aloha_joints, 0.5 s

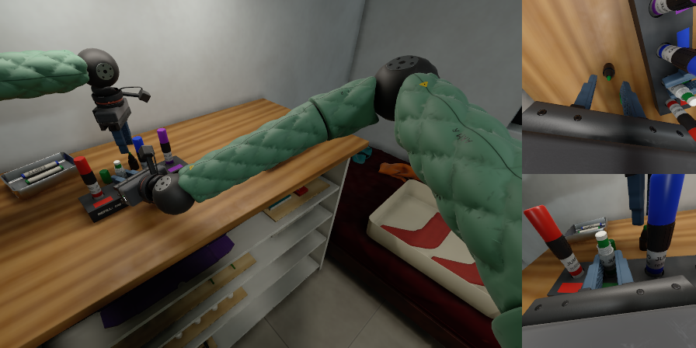R joints 100 7 -112 113 -8 -46 -67, 654 354 57, 53 83 -17, 84 -54 0, 20. L joints 115 58 -114 102 102 -85 140, 771 385 83, 0 0 -100, -99 -16 0, 41. Torso joints 443. Base. Camera 149 4 437, 80 -1 -59, -1 -100 0
[2.008, 1.009, -1.982, 1.786, 1.781, -1.486, 2.449, 0.37, 1.752, 0.128, -1.963, 1.971, -0.145, -0.799, -1.166, 0.19, 0.443, 0.000, 0.000, 0.000]

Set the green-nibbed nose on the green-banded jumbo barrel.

[1.952, 1.009, -2.007, 1.797, 1.737, -1.418, 2.459, 0.37, 1.753, 0.128, -1.963, 1.972, -0.145, -0.799, -1.166, 0.00, 0.442, 0.000, 0.000, 0.000]
